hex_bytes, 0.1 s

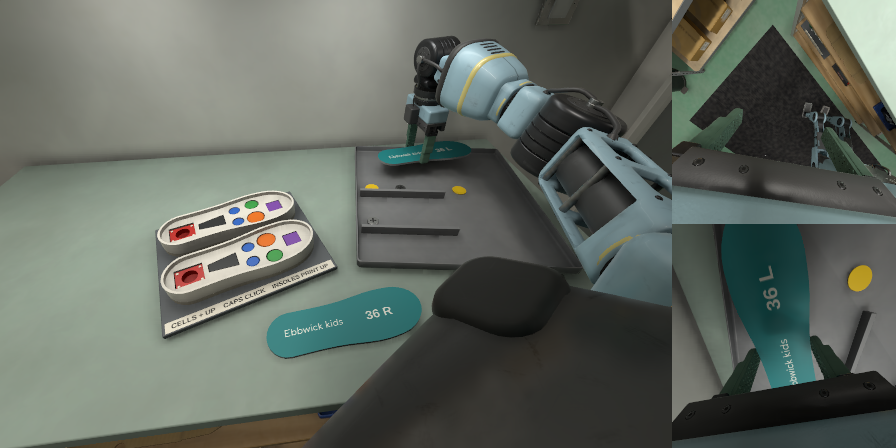R 205 364 652, 0 100 0, 25 0 -97, 70. L -514 102 -225, 0 100 0, 75 0 66, 110. Base. Head -41 44. Camera 422, 0 69 72, 100 0 0

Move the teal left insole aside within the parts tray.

8057F987C8008008006EC800800800800800800000800800800800800
